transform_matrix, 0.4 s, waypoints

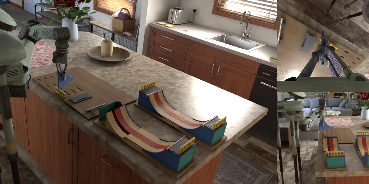R 435 -115 152, 0 1 -100, -49 87 1, 5. Base. Camera -341 -1360 837, 67 58 -46, 69 -71 10
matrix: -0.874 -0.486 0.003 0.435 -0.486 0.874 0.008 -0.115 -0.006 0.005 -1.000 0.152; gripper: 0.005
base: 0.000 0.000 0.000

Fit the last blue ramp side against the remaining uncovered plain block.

matrix: -0.999 -0.046 0.002 0.431 -0.046 0.999 -0.002 -0.192 -0.002 -0.002 -1.000 0.165; gripper: 0.000
